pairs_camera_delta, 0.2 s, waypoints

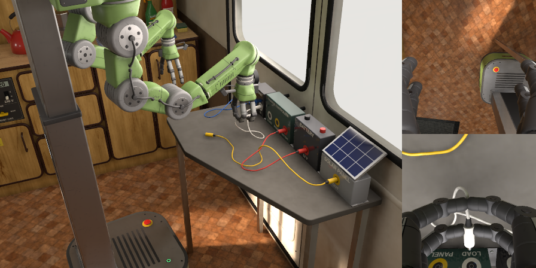R 154 -52 1537, 1 87 49, -30 -47 83, 0, tips 18 -7 131, 18 4 131, -18 11 130, -18 -13 130. L -133 -260 1877, 6 86 51, 44 44 -78, 126, tips 18 74 147, 18 -74 147, -18 -74 147, -18 74 147. Base. Camera 802, -6 -86 -51

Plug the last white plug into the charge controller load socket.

R: position x=+26 y=+3 z=+12 rotation rx=+0.1 ry=-0.1 rz=-0.4 thumb thumb_x=+0 thumb_y=+15 thumb_z=-12 index index_x=+0 index_y=-23 index_z=-19 middle middle_x=+0 middle_y=-21 middle_z=-14 ring ring_x=+0 ring_y=+22 ring_z=-15 | L: position x=+0 y=+0 z=+0 rotation rx=+0.1 ry=+0.0 rz=+0.0 | base forward=+0 left=+0 turn_left=+0.0
